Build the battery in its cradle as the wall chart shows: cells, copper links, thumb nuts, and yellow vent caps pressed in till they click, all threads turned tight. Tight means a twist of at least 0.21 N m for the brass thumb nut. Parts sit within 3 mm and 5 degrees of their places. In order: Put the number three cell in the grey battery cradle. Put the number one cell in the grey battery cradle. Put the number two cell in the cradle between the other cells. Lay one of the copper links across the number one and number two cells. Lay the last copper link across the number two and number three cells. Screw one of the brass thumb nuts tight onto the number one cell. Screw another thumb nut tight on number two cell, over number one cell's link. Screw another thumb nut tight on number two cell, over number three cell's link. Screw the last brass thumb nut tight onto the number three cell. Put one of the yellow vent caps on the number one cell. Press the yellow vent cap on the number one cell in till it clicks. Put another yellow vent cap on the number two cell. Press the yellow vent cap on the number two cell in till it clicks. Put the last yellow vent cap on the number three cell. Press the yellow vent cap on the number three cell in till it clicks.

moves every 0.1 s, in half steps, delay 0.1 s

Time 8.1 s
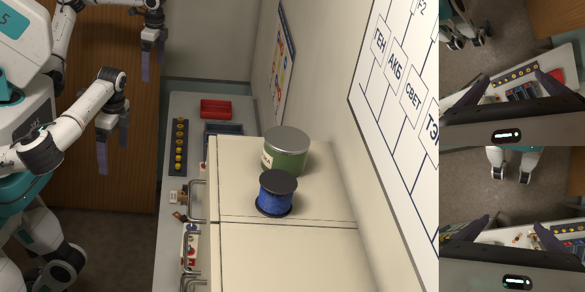C537 R447756570500600500526500596128e417701503 L465742680500600500526500597128e393688699

hold
R500496500 L500496500
R500484500e500484500 L500484500e500484500
R500468500e500468500 L500468500e500466500
R500456500e500458500 L500456500e500458500
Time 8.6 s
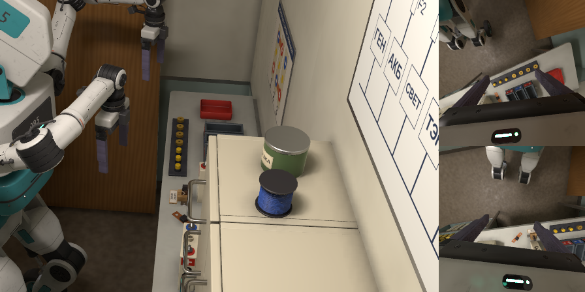C537 R447753570500600500526500596128e417700503 L465739680500600500526500597128e393686699

R500450500e498454502 L500448500e500456498
R500454500e500456502 L500454500e500458498
R500458500e500460500 L500458500e500460500
R500462500e500460500 L500462500e500460500
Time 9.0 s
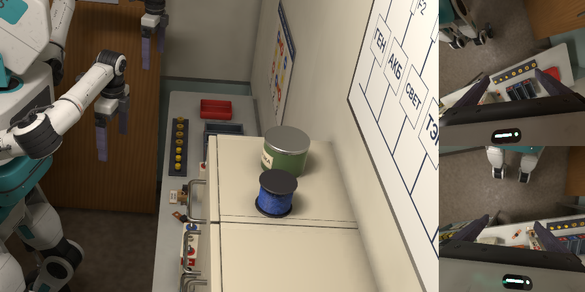C537 R447743570500600500526500596128e416690503 L465729680500600500526500597128e393677698

R500462500e500460500 L500462500e500460500
R500462500e500462500 L500462500e500460500
R500460500e500462500 L500460500e500460500
R500464500e500462498 L500464500e500462502
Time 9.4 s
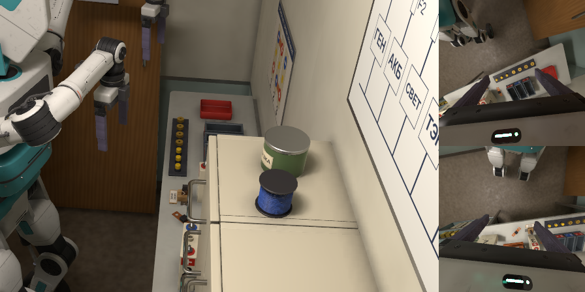C537 R447734570500600500526500596128e416681503 L465720680500600500526500597128e393668698

R500474500e503466496 L500474500e499466504
R500488500e502482498 Le499480504
R500498500 L500498500
hold
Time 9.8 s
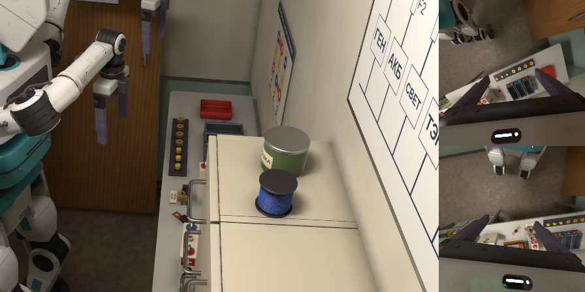C537 R447729570500600500526500596128e417674503 L464716680500600500526500597128e393661699

hold
hold
hold
B507500494
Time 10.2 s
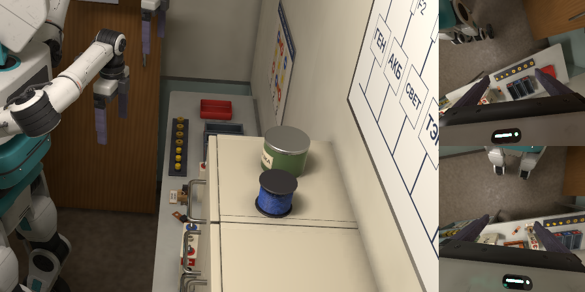C537 R447729570500600500526500596128e417675503 L465715680500600500526500597128e393661699

B521500483
B536499472
R509504495 L511504495 B547498463
B554498457
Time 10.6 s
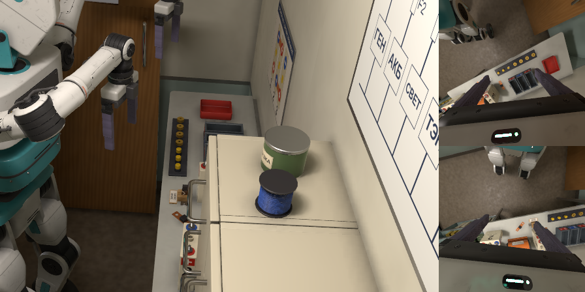C537 R456729562500600499532500595128e421675498 L481715670500600500532500595128e406661695

B555498456
B551498459
B542498466
B530499475
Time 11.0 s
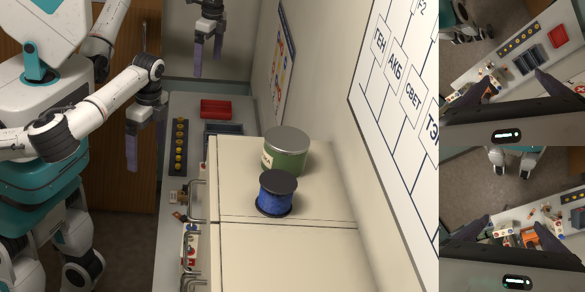C537 R475730541500600500544500590128e431675482 L514716645500600500544500590128e443661679

B515500487
L494498505 B507500503
L495498507 B510500521
B520501538
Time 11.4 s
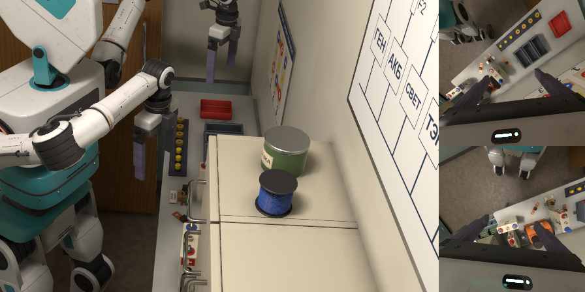C537 R480729536500600500546500589128e435675476 L521715639500600500546500589128e455661672

R506502500 L504502500 B529502551
R506502502 B534502558
L500502502 B534501558
L498500502 B530501551
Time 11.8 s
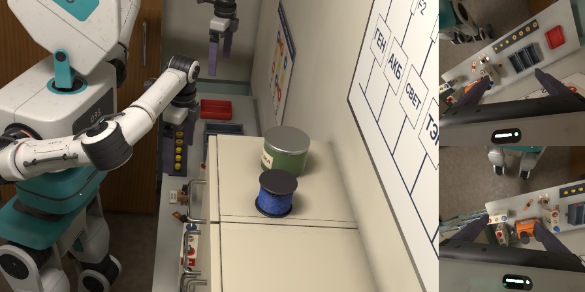C537 R497729545500600500531500595128e459675479 L520716654500600500531500595128e450661676

B522501537
B511501519
L498498498
R496498497
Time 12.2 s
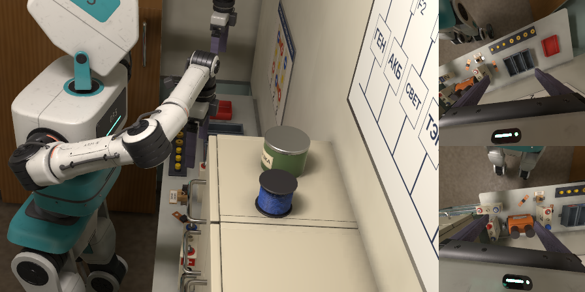C537 R506730552500600499522501598128e479675483 L519716663500600500522500598128e446661678

R498500498
hold
hold
L500500500
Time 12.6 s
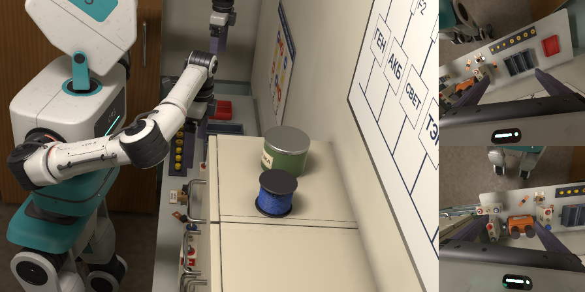C537 R505729552500600500522500597128e478675483 L519715662500600500522500598128e446661678

hold
hold
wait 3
L497506504498496500500
L496514511496492499500
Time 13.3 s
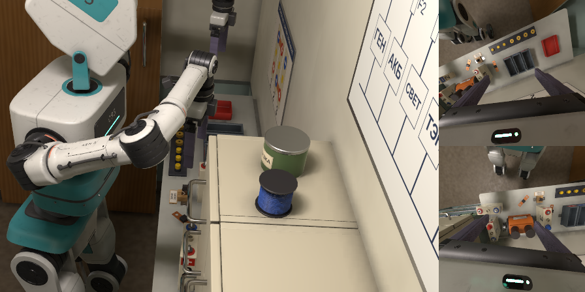C537 R505729552500600500522500597128e478675483 L519716662500600500522500598128e446661678

L493524517494488501500e492524521
L490534521491484503500e491536527
L488546520489480502500e491546531
L489556518489478504500e492554535
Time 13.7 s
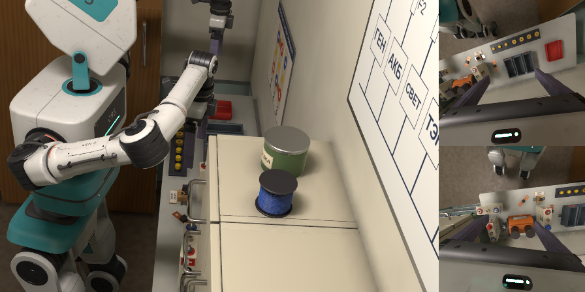C537 R505730552500600500522500597128e478675483 L517722666500600494511506599128e444666682

L490566510487476506500e496562536
L492576499485476507500e502572535
L496582485484478509500e511580532
L501586470486482510500e520586528
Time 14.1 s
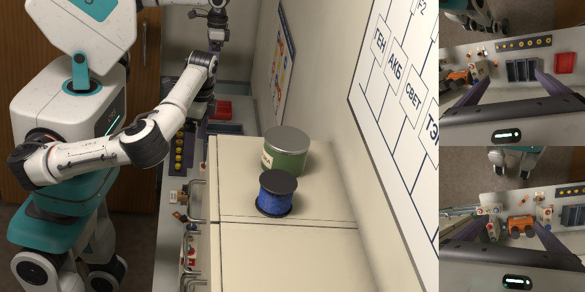C537 R505729552500600500522500597128e478675483 L515737667497598483493517598128e443680690

L506586450488486512500e533586520
L513582433490488512500e545584512
L516576420492492511500e556580504
L520564408496498510500e564572493
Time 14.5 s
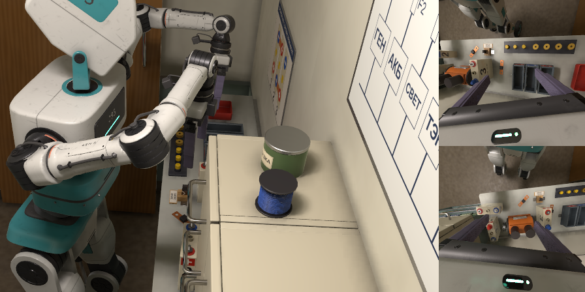C537 R505729552500600500522500597128e478675483 L517756655491596473480525595128e450699694

L521552400501502506500e574562482
L520544396503504505500e579550477
L518532397506506501500e578530469
L517520403511508498500e579512463
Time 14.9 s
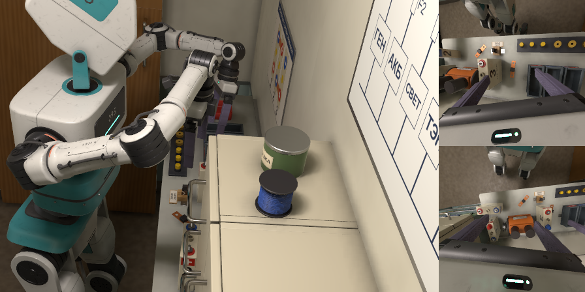C537 R505729552500600500522500597128e478674483 L521767632486596474481523595128e466713691

L515512411513508494500e574504460
L514504421514508490500e568496457
L510502431514508490500e562486456
L510498443514506488500e551480460
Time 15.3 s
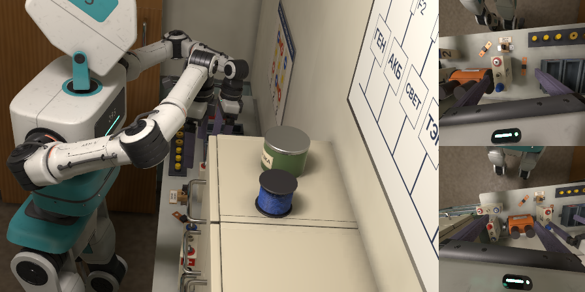C537 R505729552500600500523500597128e478675483 L525770613489598486488513598128e483715682

L510496455514504488500e543478465
L506496465512504490500e536478470
L507496473510504490500e525480474
L505496481508502491500e518484481
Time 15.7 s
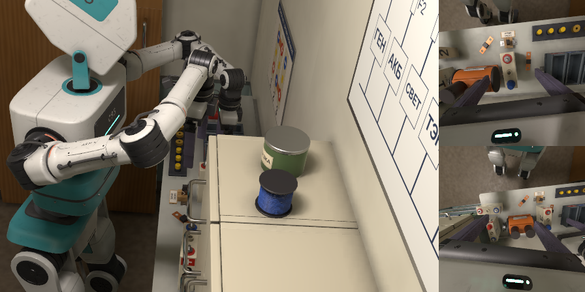C537 R505729552500600500522500597128e478674483 L526769604497600497492503600128e494710673

L504498490505502495500e510488488
L501498496
hold
hold
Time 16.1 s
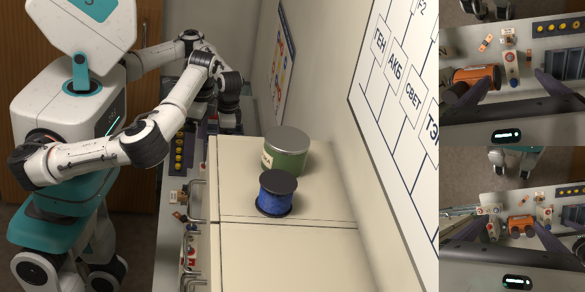C537 R505729552500600500522500597128e478675483 L527769602500600500493500600128e496707670

hold
L500526500500500500460
L498552502500500500460
L498568502500500500460
L498574502
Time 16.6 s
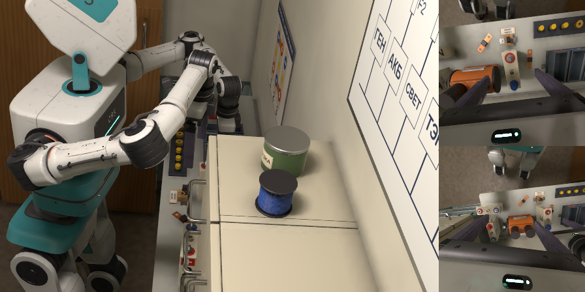C537 R505729552500600500522500597128e478675483 L527774602500600500493500600128e496710670

L500570500498500500460
L500562500498500500476
L500546500
L500530500500500500460
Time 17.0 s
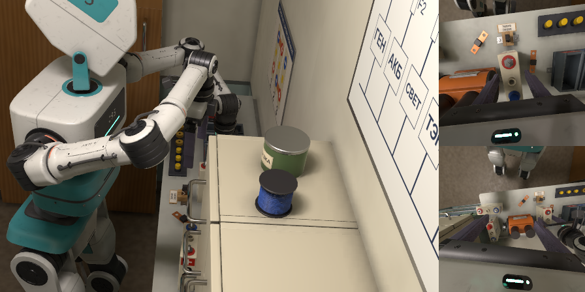C537 R505729552500600500522500597128e478675483 L527790602500600500493500600072e496715671

L500514500500500500460
L500504500500500500460
L500502500500500500490
L500498500500500500490
L501482504500500500490
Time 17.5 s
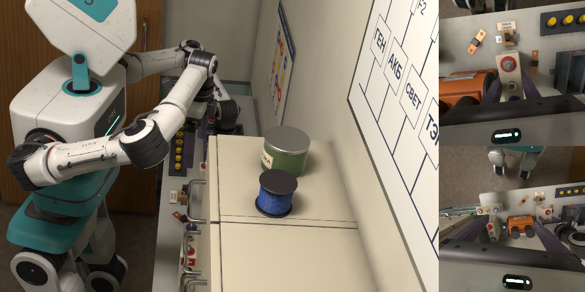C537 R505729552500600500522500597128e478675483 L527793602500600500493500600046e496717670

L502462513
L512446539
L517436568500502498500e458468545
L517436592500502498500
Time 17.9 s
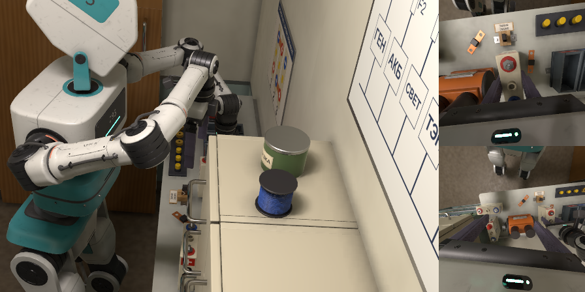C537 R506729552500600500522500597128e478675483 L528788606499600500493500600046e494715673

L515442602500502498500
L512450608500504500500
L514452608
L513460604
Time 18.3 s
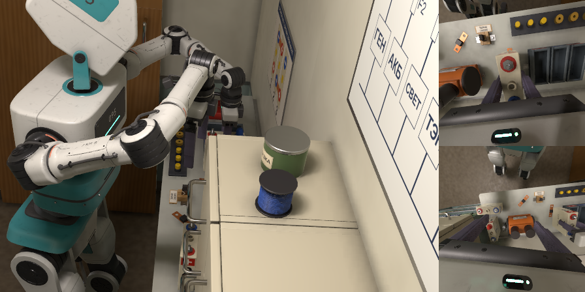C537 R505729552500600500522500597128e478675483 L531777629499600499496501600046e480711684

L512468597502502498500
L509482579
L506494558
L503506531
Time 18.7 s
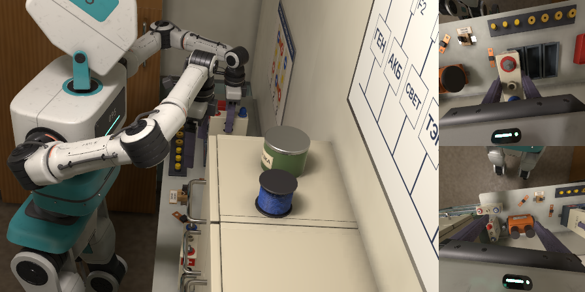C537 R505729552500600500522500597128e478675483 L533772650499600499497501600046e470710690

L500514510
L500508500
hold
hold
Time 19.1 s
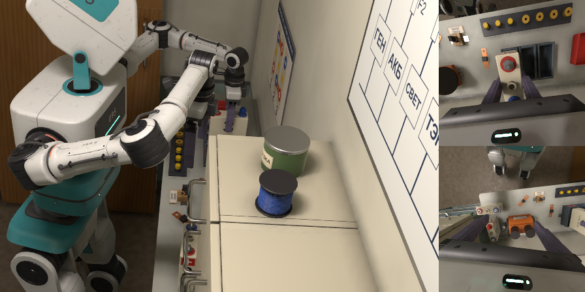C537 R506729552500600500522500597128e478675483 L534776654499600500497500600046e468711690

hold
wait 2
L498490498
L497490495
hold
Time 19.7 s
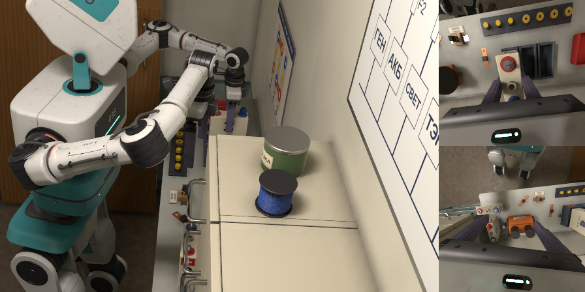C537 R505729552500600500522500597128e478675483 L534776654500600500497500600046e468711690

hold
L500490500
hold
L500496500
L500508500
L500520500
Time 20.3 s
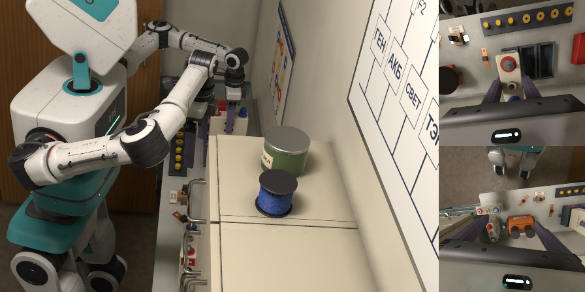C537 R505729552500600500522500597128e478675483 L534777654500600500497500600046e468711690

L500524500
L498528500
L498534500
L498532500
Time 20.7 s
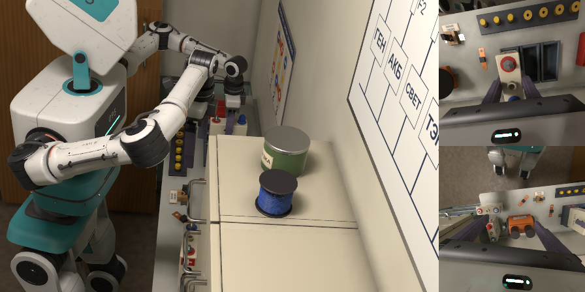C537 R505729552500600500522500597128e478675483 L534785654500600500497500600046e468712690

L498522500
L498508500
L500498500
L500494500
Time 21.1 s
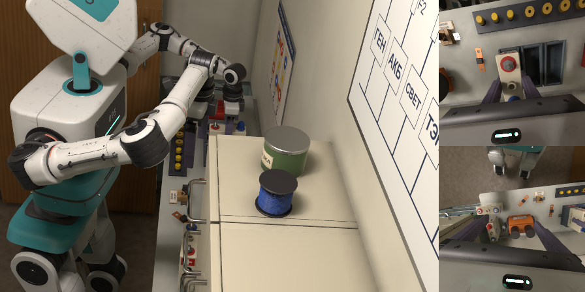C537 R505729552500600500522500597128e478675483 L534790654500600500497500600046e469712690

hold
hold
L500492500
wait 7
R489494484 L498498500500500500510
R476492463 L498494500500500500507
R460502436 L498470500
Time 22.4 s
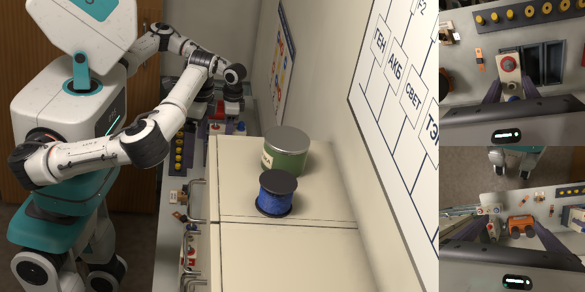C537 R505729551500600500522500597128e478674481 L534790654500600500497500600046e469712690

R446516414 L498440500
R438522402 L498420500500500500500
R434522399e442518399 L498410498
R434520399e431520403 L500422490
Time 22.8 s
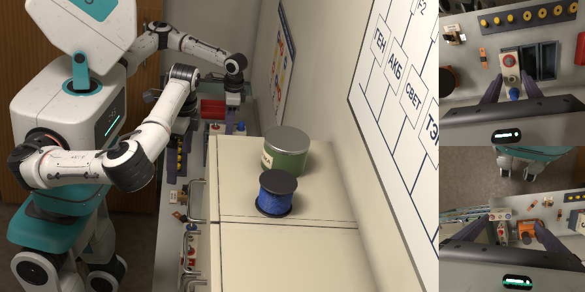C537 R494732533501600500522500597128e470677463 L534779654500600500497500600053e468711690

R434522397e423528406 L500442474502500500519
R436524398e416536410 L505458438
R436524398e405542417 L508468404500500502500
R436526398e393546425 L509478386
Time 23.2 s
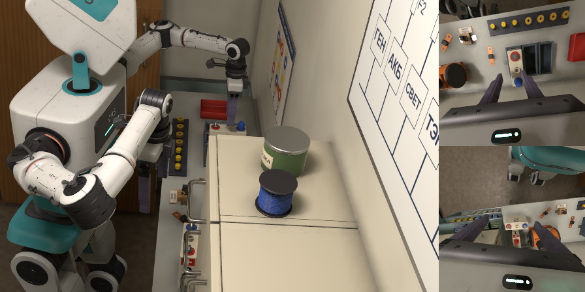C537 R479737511501600500522499597128e453683441 L534764647501600500497500600053e473709688

R436524400 L508484380500498500500
R442522411 L507488375
R454522427 L505490375e574490434
R470522450 L507492377e572488425
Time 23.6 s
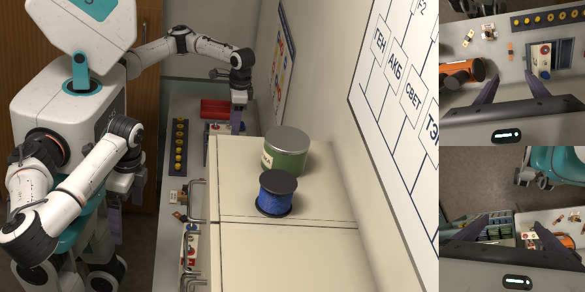C537 R466742490501600501522499597128e429695427 L536760621500600501496500600072e490709677

R482520473 L507494377e567488418
R492512488 L507498377498498500500e562490409
L507496377498498500500e555492406
L507496375e548492401
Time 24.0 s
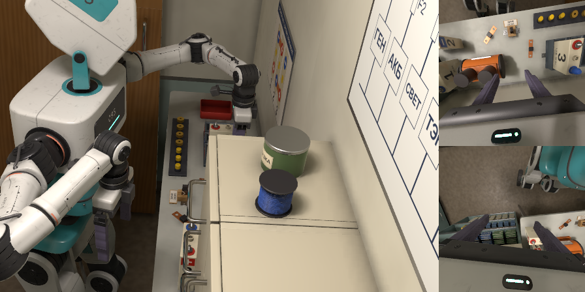C537 R461746482500600500522500598128e418700424 L538759593500600501496499600072e505706659

L507498375498498500500e541490391
L505500375
L505500377
L507504377
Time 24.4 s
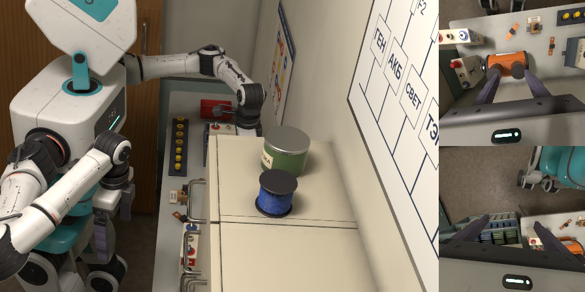C537 R461746482500600500522500597128e418700424 L539758565499600500494500600072e514704635

L509508378498498500500
L509516378
L508522382e481496377
L510528396498498498500e472500390
